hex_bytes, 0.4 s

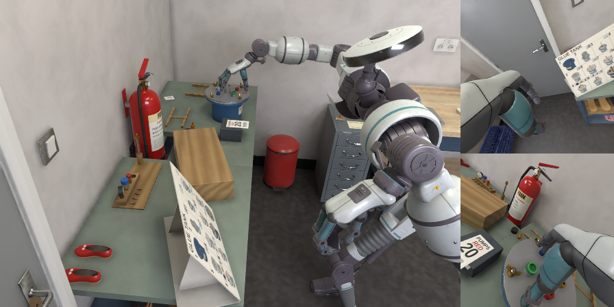R 41 810 1836, -9 100 -2, -98 -9 -16, 116, tips 23 -12 152, 32 127 155, 9 122 155. L 262 624 580, 0 100 0, 95 0 33, 40, tips 21 -27 153, 30 -88 155, 6 -88 154. Base. Camera 1006, 2 56 83, 100 -3 0

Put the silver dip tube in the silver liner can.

80D81D7DC80080080001B7F184C8207FF7F18057FB7E3804800800800800800800A89800800800800800800800800800800800800
